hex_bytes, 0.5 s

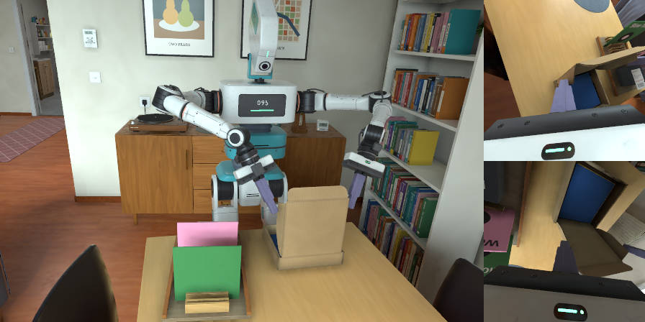R 120 518 965, 46 84 -29, 86 -34 37, 0. L 381 518 1013, -32 84 -44, -94 -34 4, 0. Base. Camera 730, 1 35 94, 100 -3 0

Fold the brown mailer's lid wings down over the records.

8A88AA81F800800800FFF75E8AF81B800800800FFF800800800
